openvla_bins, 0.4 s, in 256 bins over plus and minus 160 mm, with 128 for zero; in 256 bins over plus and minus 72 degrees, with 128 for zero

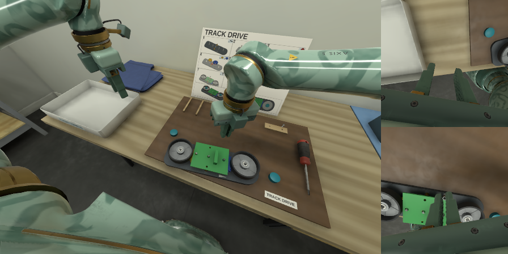R 113 19 408, 1 62 78, 98 -14 11, 7. L -218 -112 391, 0 63 78, 72 54 -43, 35. Base. Camera 424, 0 -63 -78

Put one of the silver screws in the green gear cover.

99 148 127 128 109 105 0 128 128 128 128 128 128 82 128 128 128
